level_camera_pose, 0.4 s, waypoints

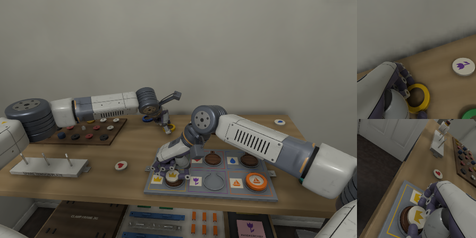R -49 437 402, -2 100 -5, -98 -1 20, 22, tips 17 21 107, 17 72 108, 7 44 66, -10 42 59, -22 40 54. L -69 453 698, 26 97 2, 8 0 -100, 36, tips 15 -12 112, 15 -82 113, 6 -44 74, -10 -40 66, -22 -40 59. Base. Camera 458, -4 51 86, 100 7 0
R488609351498600495402499520022t500500500i500500500m500500500r500500500l500500500 L483613424526597502508500400036t500500500i500500500m500500500r500500500l500500500 B500500500

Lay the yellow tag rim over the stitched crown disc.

R488610351498600495402499520007t499502499i501495498r500499501 L483614424526597502508500400036l500500499
